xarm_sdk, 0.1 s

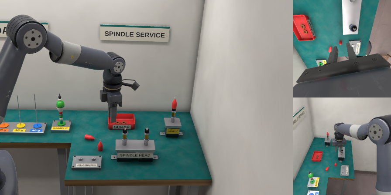R 546 132 168, -1 0 -100, -5 -100 0, 30. Base. Camera 186 -1042 921, 34 81 -48, 93 -36 6
arm.set_servo_cartesian([546.2, 131.9, 167.9, 180.0, 0.3, -2.8])
arm.set_gripper_position(231)
base.move(0.0, 0.0, 0.0)

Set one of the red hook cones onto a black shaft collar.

arm.set_servo_cartesian([516.1, 150.7, 131.3, 179.9, 0.4, -2.8])
base.move(-0.1, -0.1, 0.0)
